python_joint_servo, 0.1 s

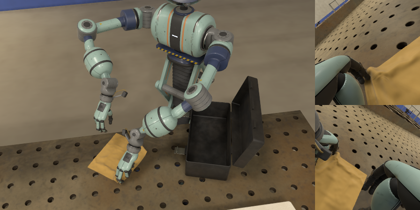R joints 98 27 -115 98 -123 55 -101, 597 -69 141, -6 0 -100, 99 14 -6, 36, tips 15 21 124, 24 72 126, 6 72 125, -10 40 66. L joints 85 17 -124 68 49 -43 90, 690 121 14, 3 1 -100, -99 -10 -3, 76, tips 14 4 123, 24 -88 126, 6 -87 125, -10 -40 66. Torso joints 466. Camera 1162 731 1212, -54 -45 -71, -61 79 -4
right.servo_j([1.709, 0.467, -2.015, 1.713, -2.139, 0.959, -1.761])
right.gripper.move(0.036)
right.move_thumb(0.015, 0.021, 0.124)
right.move_index(0.024, 0.072, 0.126)
right.move_middle(0.006, 0.072, 0.125)
right.move_ring(-0.010, 0.040, 0.066)
left.servo_j([1.477, 0.298, -2.156, 1.188, 0.857, -0.749, 1.563])
left.gripper.move(0.076)
left.move_thumb(0.014, 0.004, 0.123)
left.move_index(0.024, -0.088, 0.126)
left.move_middle(0.006, -0.087, 0.125)
left.move_ring(-0.010, -0.040, 0.066)
torso.move(0.466)

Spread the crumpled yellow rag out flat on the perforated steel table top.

right.servo_j([1.708, 0.466, -2.015, 1.708, -2.137, 0.958, -1.764])
right.move_index(0.023, 0.071, 0.126)
left.servo_j([1.463, 0.291, -2.157, 1.165, 0.855, -0.736, 1.560])
left.gripper.move(0.087)
left.move_thumb(0.016, 0.008, 0.123)
left.move_index(0.024, -0.093, 0.126)
left.move_middle(0.006, -0.099, 0.125)
